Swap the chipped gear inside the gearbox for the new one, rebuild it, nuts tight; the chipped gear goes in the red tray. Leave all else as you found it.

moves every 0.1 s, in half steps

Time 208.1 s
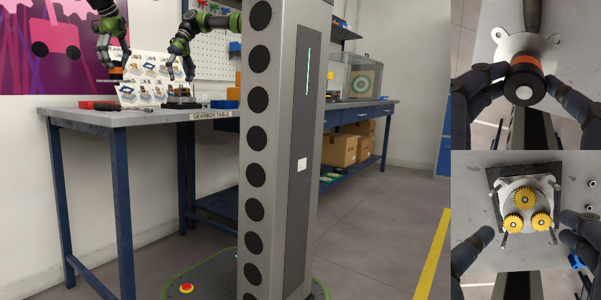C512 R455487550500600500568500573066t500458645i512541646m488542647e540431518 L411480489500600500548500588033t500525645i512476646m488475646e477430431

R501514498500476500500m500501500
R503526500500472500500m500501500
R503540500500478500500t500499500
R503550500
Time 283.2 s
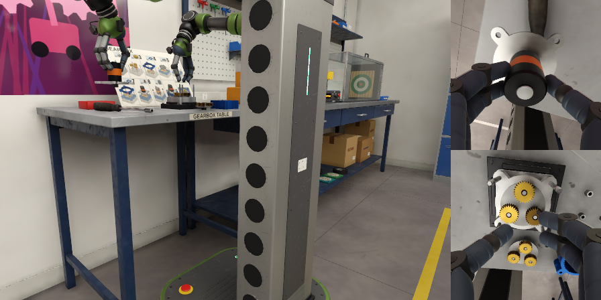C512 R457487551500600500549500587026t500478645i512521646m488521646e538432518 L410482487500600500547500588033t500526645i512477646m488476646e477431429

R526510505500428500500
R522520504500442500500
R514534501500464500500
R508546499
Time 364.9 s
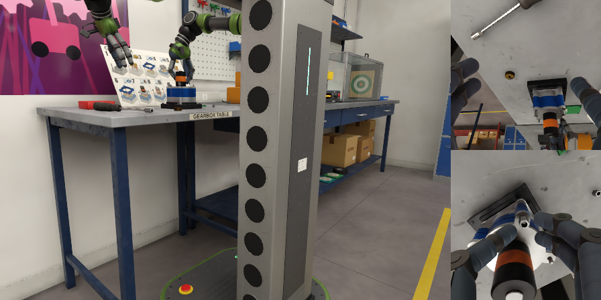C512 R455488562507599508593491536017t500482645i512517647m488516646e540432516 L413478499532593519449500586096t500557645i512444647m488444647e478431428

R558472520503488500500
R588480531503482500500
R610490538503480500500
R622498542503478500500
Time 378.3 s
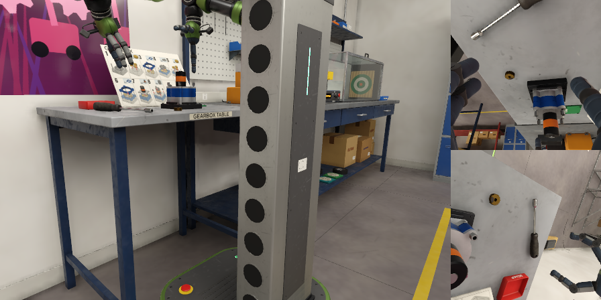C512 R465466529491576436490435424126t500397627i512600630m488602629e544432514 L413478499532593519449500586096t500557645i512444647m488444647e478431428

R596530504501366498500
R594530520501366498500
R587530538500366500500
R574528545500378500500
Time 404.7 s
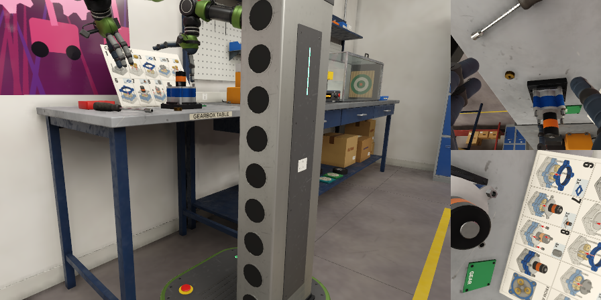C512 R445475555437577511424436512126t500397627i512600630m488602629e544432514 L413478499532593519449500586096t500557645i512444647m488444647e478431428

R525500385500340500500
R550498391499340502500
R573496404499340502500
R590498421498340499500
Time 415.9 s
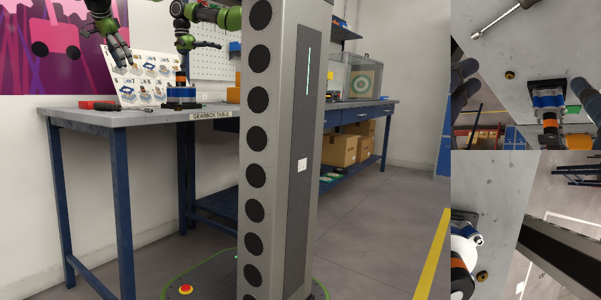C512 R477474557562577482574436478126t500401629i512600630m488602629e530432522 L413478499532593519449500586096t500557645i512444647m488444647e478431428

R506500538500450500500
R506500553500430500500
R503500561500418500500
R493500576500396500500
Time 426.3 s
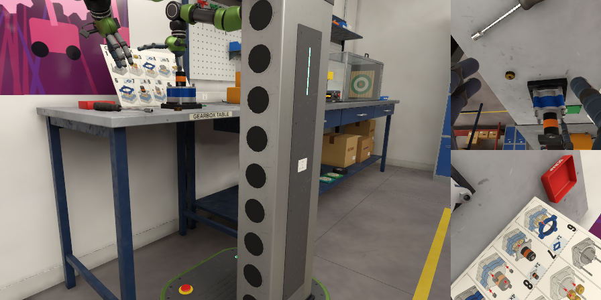C512 R431477558440579488423439483126t500396626i512600630m488602629e527431523 L413478499532593519449500586096t500557645i512444647m488444647e478431428

R524510618498662509500
R550510611501662508500t500500499
R571510597502662507500
R591510579504662508500t500500499
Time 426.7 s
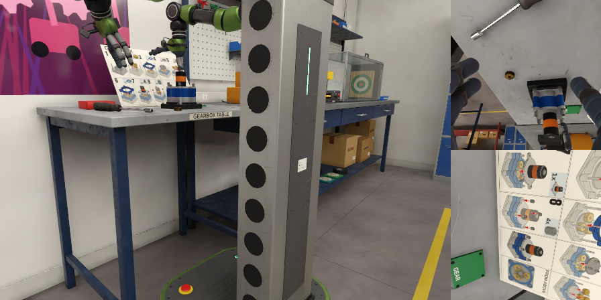C512 R436477578453579540438439549126t500397626i512600630m488602629e527431523 L413478499532593519449500586096t500557645i512444647m488444647e478431428

R605510560505662507500t500499499
R616510537508664506500
R620510513508664503500
R620510483509664502500t500498498
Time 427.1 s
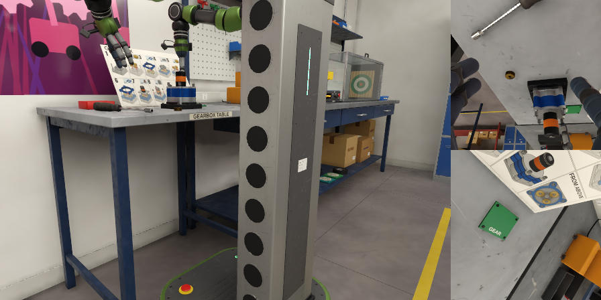C512 R455477587501579562499438579126t500397627i512600630m488602629e528431523 L414478499532593519449500586096t500557645i512444647m488444647e478431428

R613510456510664500500
R602510432510664497500
R585510411508666496500
R563510397507666495500
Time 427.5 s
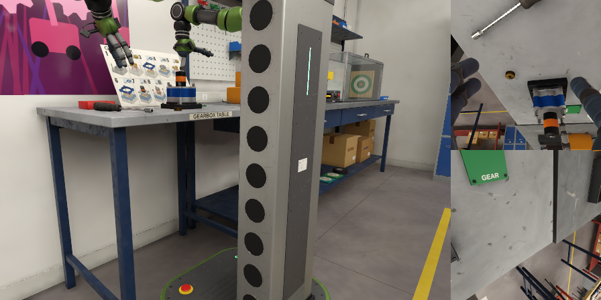C512 R472477578549579538561438550126t500398627i512600630m488602629e530432522 L414478499532593519449500586096t500557645i512444647m488444647e478431428

R539510386506664492500t500497497
R513506386505656491500
R500494416503614490500
R496484451502566491500t500496496
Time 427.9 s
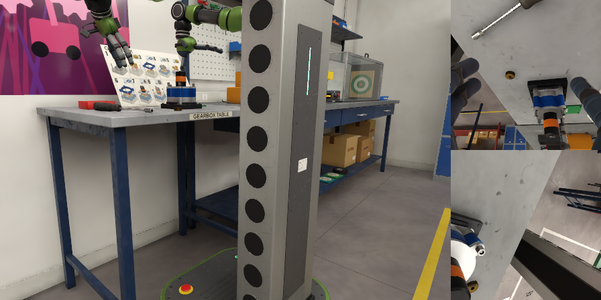C512 R477477559561578489577438488126t500398628i512600630m488602629e531432521 L414478499532593519449500586096t500557645i512444647m488444647e478431428

R498482480
R501486493t500497497
Rt500498498
Rt500499499
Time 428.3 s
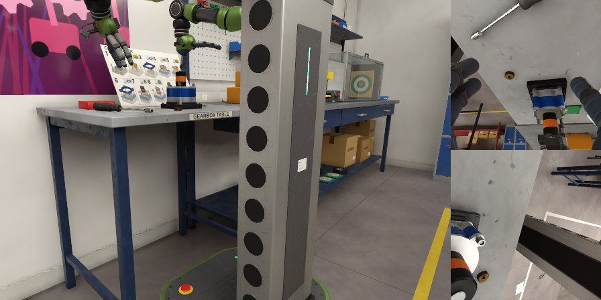C512 R476475557562577482574436479126t500398628i512600630m488602629e530432522 L413478499532593519449500586096t500557645i512444647m488444647e478431428

hold
hold
R509500537500450500500
R508502575500400500500
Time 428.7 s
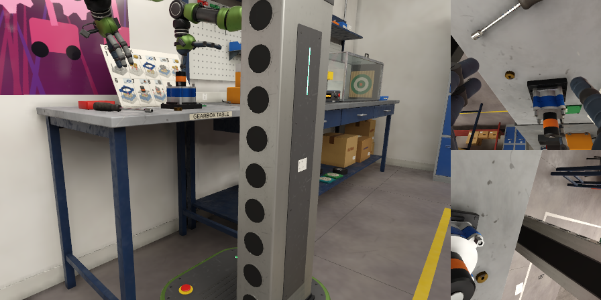C512 R477475558563576485574435482126t500398628i512600630m488602629e530432522 L413478499532593519449500586096t500557645i512444647m488444647e478431428

R495502603500360500500
R473500609500346500500
R448498602500342500500
R428498588500340500500
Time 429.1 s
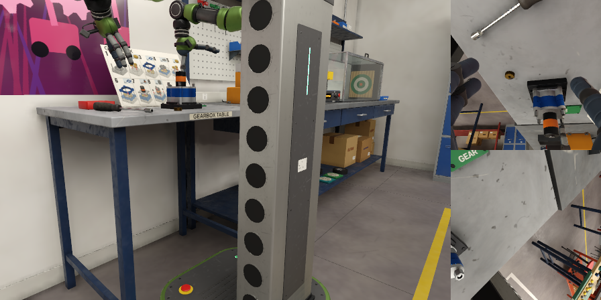C512 R474475576555576534564435541126t500398628i512600630m488602629e530432522 L413478499532593519449500586096t500557645i512444647m488444647e478431428

R407500570500340500500
R395500547500338503500
R386500522500338503500
R383500497499338502500
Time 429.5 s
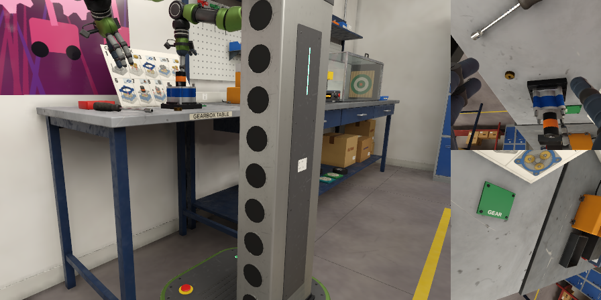C512 R457475586507577564508436576126t500398628i512600630m488602629e529432522 L413478499532593519449500586096t500557645i512444647m488444647e478431428

R388498471500340500500
R395498446500340500500
R411498422499340502500
R430500404499340502500
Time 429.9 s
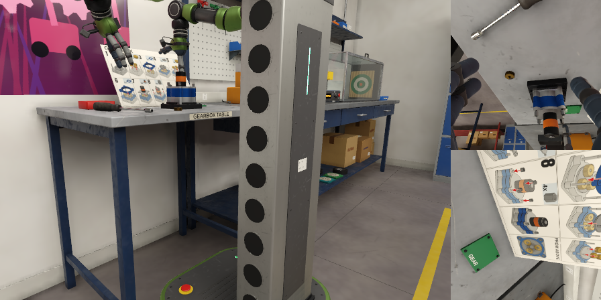C512 R438475580455577545445436554126t500398628i512600630m488602629e529431523 L413478499532593519449500586096t500557645i512444647m488444647e478431428

R453498392499340502500
R479498384499340502500
R504500381500340500500
R531500382500338500500
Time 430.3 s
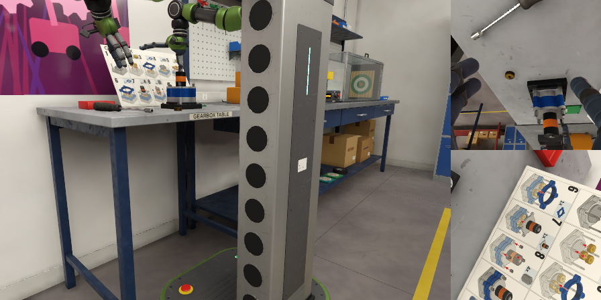C512 R431475561436577493424436491126t500398628i512600630m488602629e529431522 L413478499532593519449500586096t500557645i512444647m488444647e478431428

R556500394500338500500
R577500408500338500500
R595498427498340499500
R608498450498340499500
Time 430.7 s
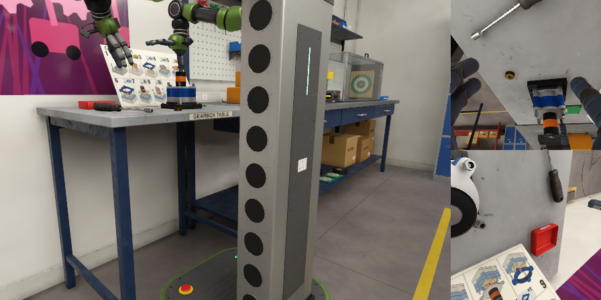C512 R442475544466577446460436434126t500398628i512600630m488602629e530432522 L413478499532593519449500586096t500557645i512444647m488444647e478431428

R617498475498340499500
R620498503498340499500
R619500527500340500500
R604502549500348500500
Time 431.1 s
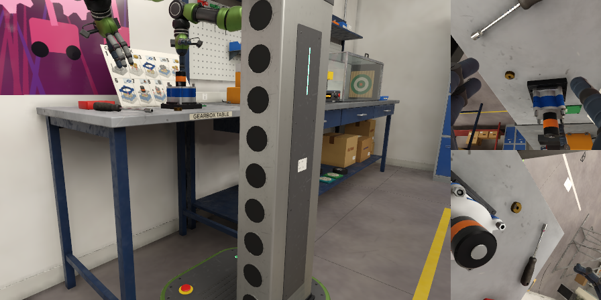C512 R462475542521577440526436428126t500398628i512600630m488602629e530432522 L413478499532593519449500586096t500557645i512444647m488444647e478431428

R572514544500388500500
R533522523500446500500
R486522486501526498500
R445516460501592498500
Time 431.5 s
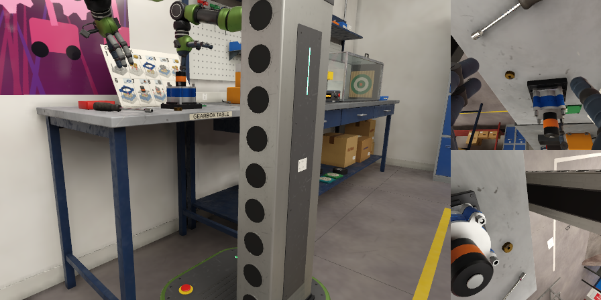C512 R471477547543578455554437444126t500399629i512600630m488602629e531432521 L414478499532593519449500586096t500557645i512444647m488444647e478431428

R412514454497636498500t500497497
R392512466494654498500
R382510491491660498500t500496497
R382510517490662500500t500495496
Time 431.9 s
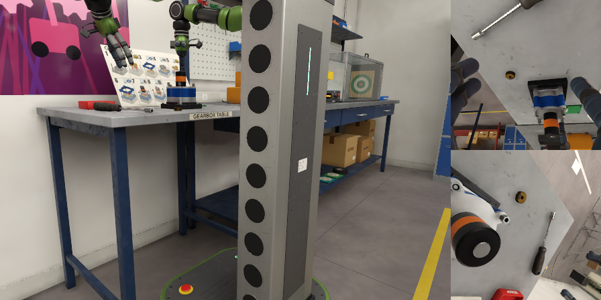C512 R454477540498579439499439421126t500400629i512600630m488602629e531432521 L414478499532593519449500586096t500557645i512444647m488444647e478431428

R388510542492662501500t500495496
R402510566492662504500t500495496
R421510588492660504500
R443510605493662505500
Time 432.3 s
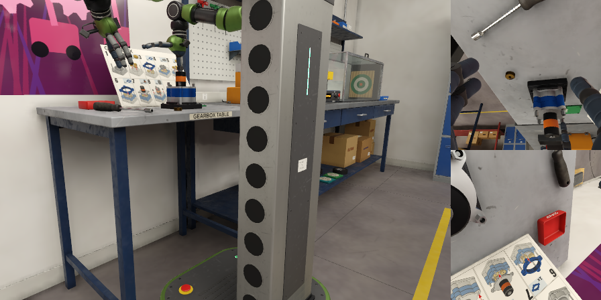C512 R436477549450579463438438451126t500396626i512600630m488602629e529432522 L413478499532593519449500586096t500557645i512444647m488444647e478431428

R468510615495662506500
R496510619497662508500t500499498
R523508617498662509500
R549510610499662507500t500500499
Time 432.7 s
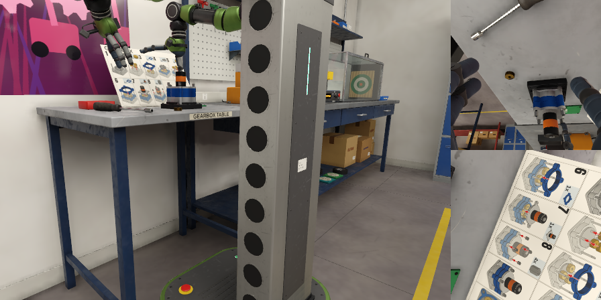C512 R432477569440579515423438517126t500396626i512600630m488602629e527431523 L413478499532593519449500586096t500557645i512444647m488444647e478431428

R570510598501662508500t500500499
R588510582504664508500
R603510563505664507500
R614510539508664506500t500497497
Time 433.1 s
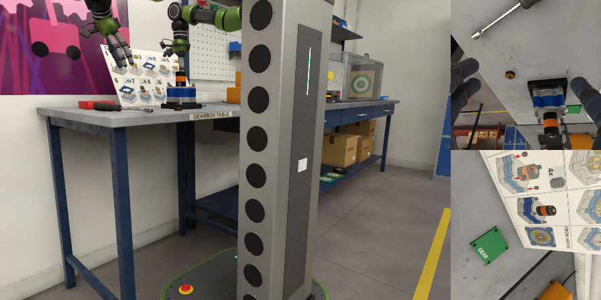C512 R445477584475579556465439571126t500399628i512600630m488602629e528431523 L414478499532593519449500586096t500557645i512444647m488444647e478431428

R620510513509664505500
R620510487509664502500t500496496
R613510459508664499500
R602508435510664497500t500496496
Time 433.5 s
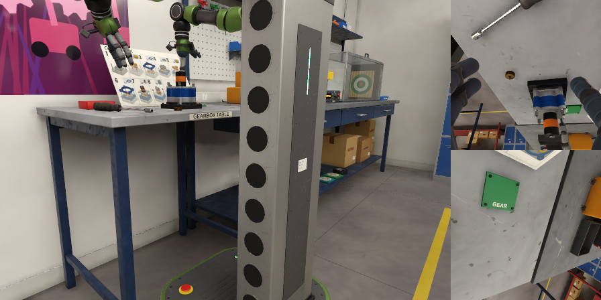C512 R465477584528579554534439572126t500398627i512600630m488602629e529431523 L414478499532593519449500586096t500557645i512444647m488444647e478431428

R585508414509664495500
R565508398508664493500
R541508387506664492500t500496496
R515506387505656491500
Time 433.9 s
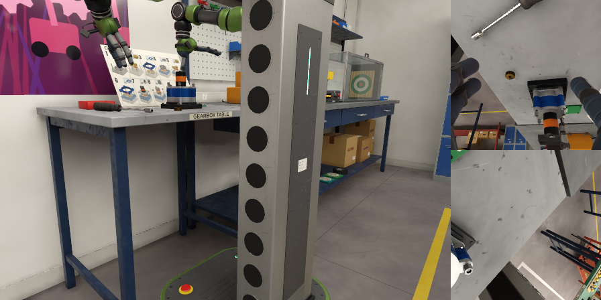C512 R477477568560579513577439518126t500398627i512600630m488602629e531432522 L414478499532593519449500586096t500557645i512444647m488444647e478431428

R501496417503614492500
R497484452502566491500t500496496
R499482482
hold
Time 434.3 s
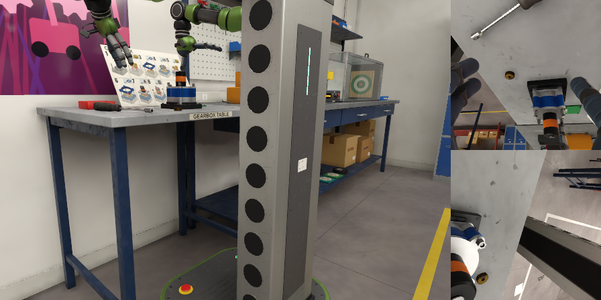C512 R477476557561577483574436480126t500397627i512600630m488602629e531432521 L413478499532593519449500586096t500557645i512444647m488444647e478431428

R502492497t500499499
hold
hold
hold
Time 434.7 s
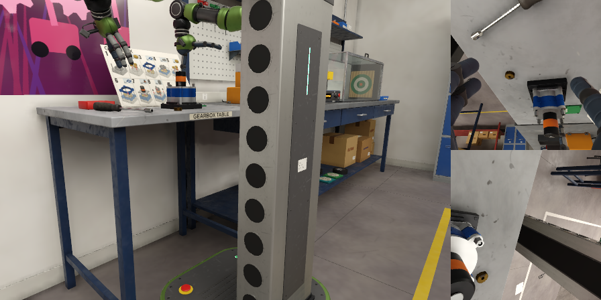C512 R477475557562576482573436479126t500397627i512600630m488602629e530432522 L413478499532593519449500586096t500557645i512444647m488444647e478431428

hold
R507500536500450500500
R504502572500400500500
R494502602500360500500
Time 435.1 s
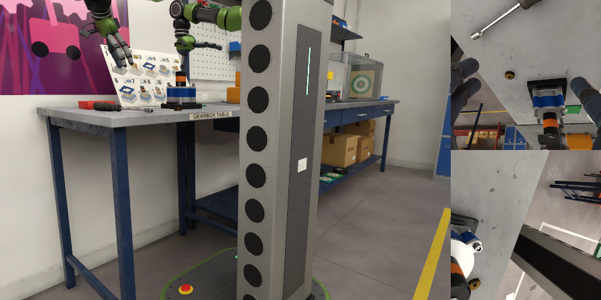C512 R478475562564576495576435494126t500397627i512600630m488602629e530432522 L413478499532593519449500586096t500557645i512444647m488444647e478431428

R472502607500346500500
R450500603502342501500
R427500590500340503500
R409498571500340503500
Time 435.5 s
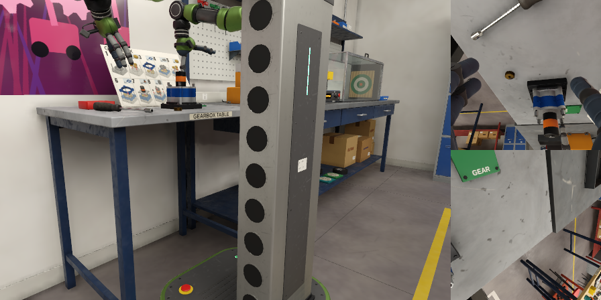C512 R471475580545577546554436555126t500397627i512600630m488602629e530432522 L413478499532593519449500586096t500557645i512444647m488444647e478431428

R392498547500338500500
R384500521500338500500
R381500496500338500500
R388498471502340501500
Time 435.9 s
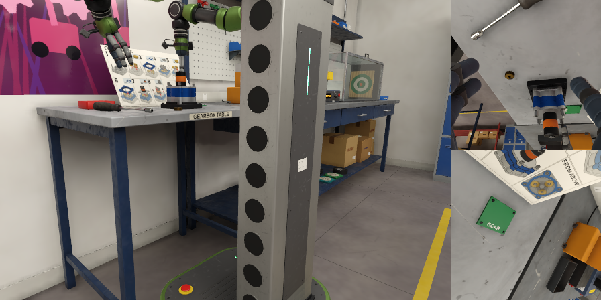C512 R451475586493577564490436576126t500397627i512600630m488602629e529431523 L413478499532593519449500586096t500557645i512444647m488444647e478431428

R398496445500340503500
R412498424499340502500
R430500404500340500500
R453500392500340500500
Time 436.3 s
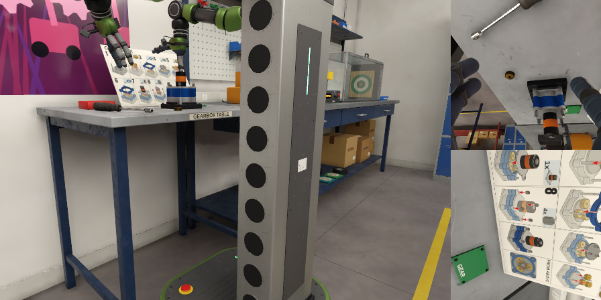C512 R435475576446577534435436540126t500397627i512600630m488602629e529431523 L413478499532593519449500586096t500557645i512444647m488444647e478431428

R477500383500340500500
R504498381499340502500
R532498385499338502500
R557498392500338500500
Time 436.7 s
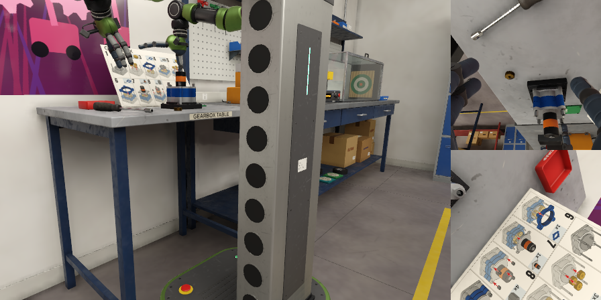C512 R433475556439577479428436474126t500397627i512600630m488602629e529432522 L413478499532593519449500586096t500557645i512444647m488444647e478431428

R577498408500340500500
R595500427500340500500
R610500451498340499500
R617500475498340499500
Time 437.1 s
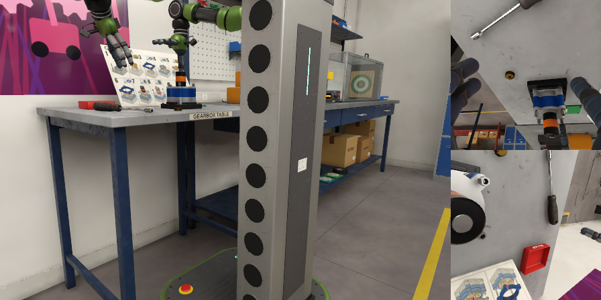C512 R447475541479577440475436427126t500397627i512600630m488602629e530432522 L413478499532593519449500586096t500557645i512444647m488444647e478431428

R620500500501340498500
R616500527501340498500
R604502549501346498500
R571512546500388500500
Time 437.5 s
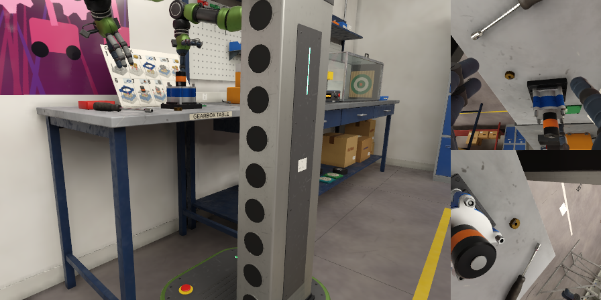C512 R467475544534577446541436435126t500397627i512600630m488602629e530432521 L413478499532593519449500586096t500557645i512444647m488444647e478431428

R533522523500446500500
R487522487500526500500
R445514460498592499500t500499499
R413514452497636498500
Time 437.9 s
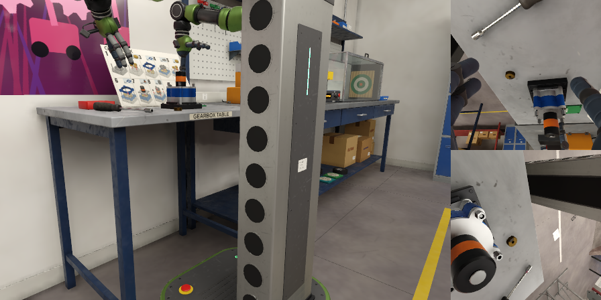C512 R468477545536578450546438437126t500398628i512600630m488602629e531432521 L414478499532593519449500586096t500557645i512444647m488444647e478431428

R392512466494654498500
R383510490492660497500t500498498
R382508517490662500500
R388510542492662501500t500497497
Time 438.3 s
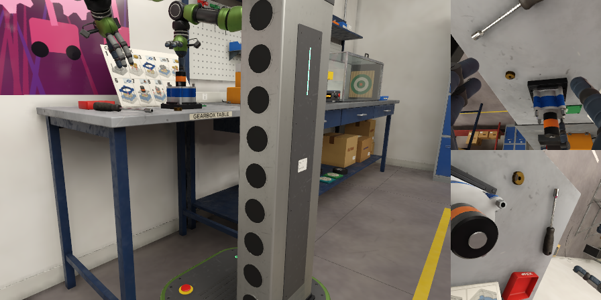C512 R449477541485579441482439423126t500399628i512600630m488602629e530432521 L414478499532593519449500586096t500557645i512444647m488444647e478431428

R402510566492662504500
R419510584493660505500t500496497
R440510603492660507500
R465508615494662508500
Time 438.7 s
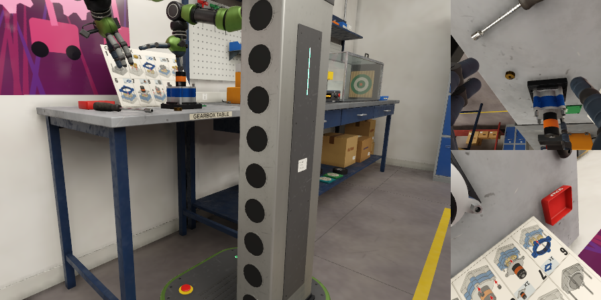C512 R433477553444579475429438466126t500396626i512600630m488602629e528431522 L413478499532593519449500586096t500557645i512444647m488444647e478431428

R494508620497662508500t500498498
R523508617498662509500
R547510611499662507500t500500499
R571508597501662508500t500501500
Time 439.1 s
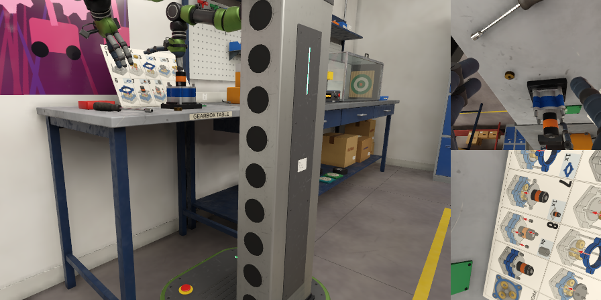C512 R433477574444578528429438534126t500395625i512600630m488602629e527431523 L413478499532593519449500586096t500557645i512444647m488444647e478431428

R592510580502664507500
R605510560505664507500
R616510537506664505500t500499499
R620510513508664503500
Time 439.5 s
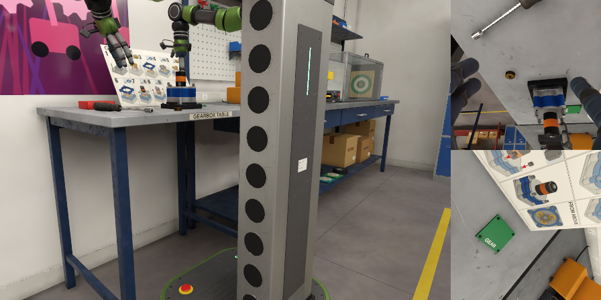C512 R450477586487579560482438577126t500398627i512600630m488602629e528431523 L414478499532593519449500586096t500557645i512444647m488444647e478431428

R619508484509664502500t500498498
R613508459508664499500
R602510435508664499500
R585508414508664496500
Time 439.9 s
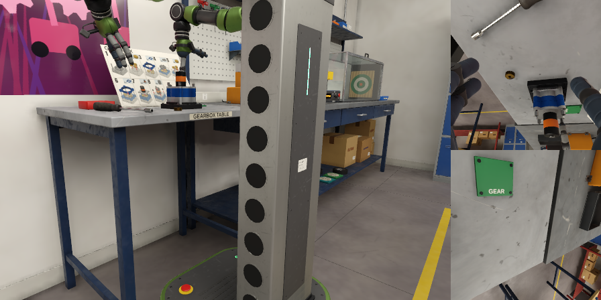C512 R469477581539579548548438562126t500398627i512600630m488602629e529432523 L414478499532593519449500586096t500557645i512444647m488444647e478431428

R565508398507664495500
R541510387505664494500
R515506387503656492500
R503496416503614492500t500497497
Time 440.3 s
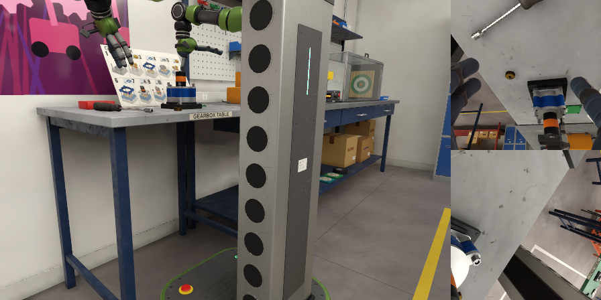C512 R477477563561579499579439501126t500398627i512600630m488602629e531432521 L413478499532593519449500586096t500557645i512444647m488444647e478431428

R497482452502566491500
R500480480
hold
Rt500499499
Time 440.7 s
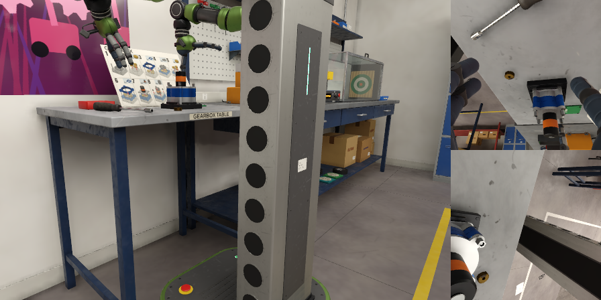C512 R477475557561577482574436479126t500398627i512600630m488602629e531432522 L413478499532593519449500586096t500557645i512444647m488444647e478431428

R502498497
hold
hold
R507498533500454500500
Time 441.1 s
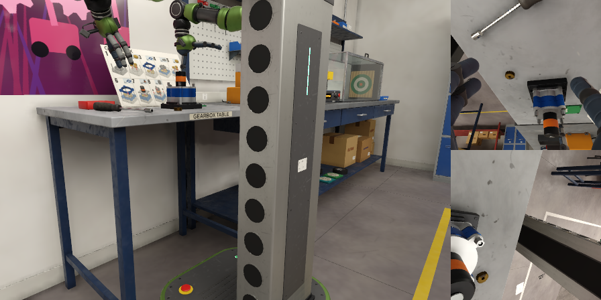C512 R477475557562577482574436479126t500398627i512600630m488602629e530432522 L413478499532593519449500586096t500557645i512444647m488444647e478431428

R506496571500406500500
R497494602500366500500
R475492610500352500500
R448492604500348500500
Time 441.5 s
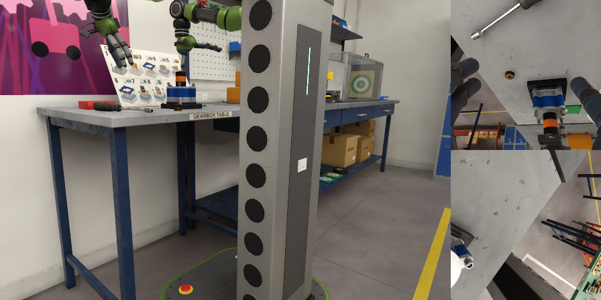C512 R476474571561577520573436524126t500398627i512600630m488602629e530432522 L413478499532593519449500586096t500557645i512444647m488444647e478431428

R420492592500346500500
R398492572502346501500
R378492549502346501500
R366492522502348501500
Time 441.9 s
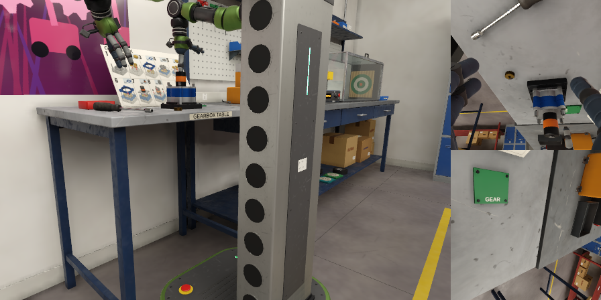C512 R461473585525577559529436571126t500398627i512600630m488602629e527431523 L413478499532593519449500586096t500557645i512444647m488444647e478431428

R357492497500348500500
R357494469499346502500
R363494441499346502500
R377496414499346502500
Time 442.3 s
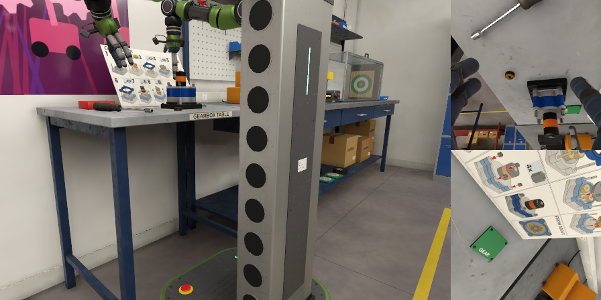C512 R436472583472577558466436569126t500398627i512600630m488602629e523430525 L413478499532593519449500586096t500557645i512444647m488444647e478431428

R394496389499346502500
R418498372499346502500
R442498360499348502500
R471498355499348502500
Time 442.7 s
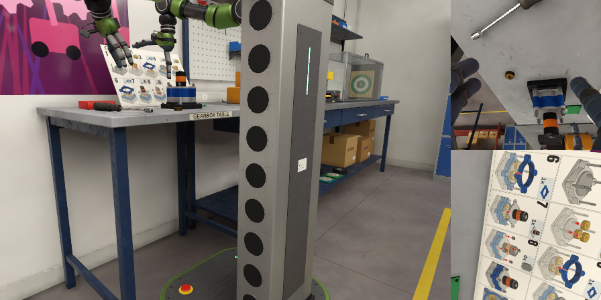C512 R420472563438577516426436519126t500398627i512600630m488602629e520430524 L413478499532593519449500586096t500557645i512444647m488444647e478431428

R498500354500348500500
R529502360500346500500
R554504372500346500500
R578504394500346500500
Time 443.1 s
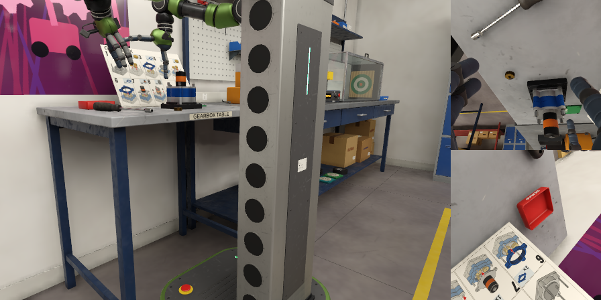C512 R422472539447577464437436456126t500398627i512600630m488602629e521430523 L413478499532593519449500586096t500557645i512444647m488444647e478431428

R595504417498346499500
R609504446498346499500
R613504472498348499500
R617504500498348499500
